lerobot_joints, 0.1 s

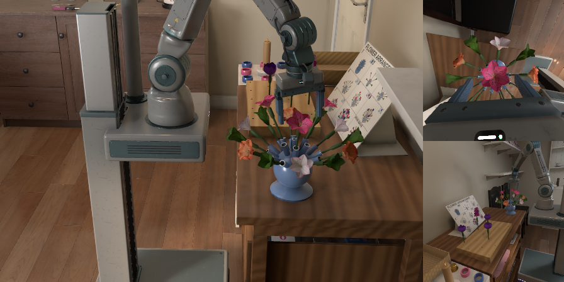R joints 8 17 -36 111 21 56 22, 425 -252 287, 10 8 -99, -97 -24 -11, 94. Torso joints 529. Base. Camera 242 -1600 889, -3 89 -45, 100 4 0
{"j1.pos": 7.7, "j2.pos": 16.8, "j3.pos": -35.9, "j4.pos": 111.1, "j5.pos": 20.7, "j6.pos": 55.9, "j7.pos": 22.0, "grip.pos": 86, "t1.pos": 529.5, "forward.pos": 0.0, "left.pos": 0.0, "turn_left.pos": 0.0}

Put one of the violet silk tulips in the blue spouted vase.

{"j1.pos": 5.0, "j2.pos": 14.0, "j3.pos": -36.2, "j4.pos": 109.7, "j5.pos": 17.5, "j6.pos": 59.2, "j7.pos": 25.7, "grip.pos": 86, "t1.pos": 529.4, "forward.pos": 0.0, "left.pos": 0.0, "turn_left.pos": 0.0}
